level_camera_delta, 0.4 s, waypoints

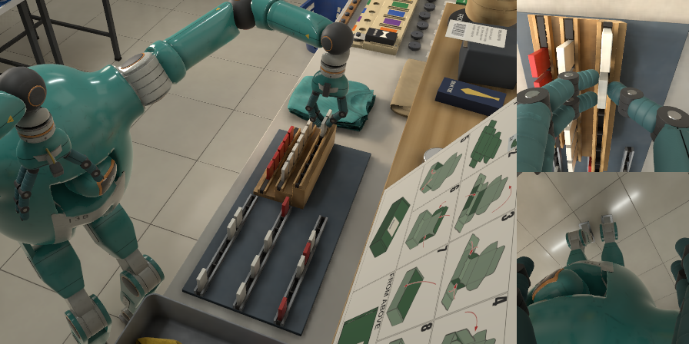R -373 715 673, -1 100 0, -80 -1 -60, 126, tips 0 -75 145, 12 74 147, -12 74 147. L 171 834 1039, -2 100 0, 93 2 -37, 6, tips 0 12 145, 12 -11 147, -12 -12 147. Camera 963, 0 70 71, 100 0 0

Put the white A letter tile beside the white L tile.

R500500500t500500500i500500500m500500500 L499491498501501500514t500507500i500492500m500493500
